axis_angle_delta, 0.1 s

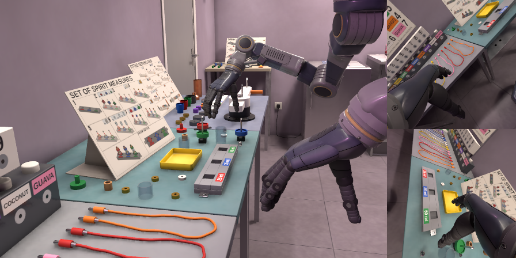R 389 -447 151, 1 0 -100, 82 57 0, 96, tips 15 -12 123, 21 106 124, 4 106 125, -13 107 122, -28 104 102. L 390 272 178, 0 0 -100, -82 57 0, 96, tips 15 12 123, 21 -106 124, 4 -106 125, -13 -107 122, -28 -104 102. Base. Camera 600 736 447, -8 -96 -28, -99 10 -4

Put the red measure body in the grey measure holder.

right position: 0.2 -0.3 -0.2; rotation: 0.81 0.58 -0.05 0.2
left position: 0.2 -0.3 0.0; rotation: 0.72 0.68 -0.12 0.2
base: 2.6 -2.6 -1.9
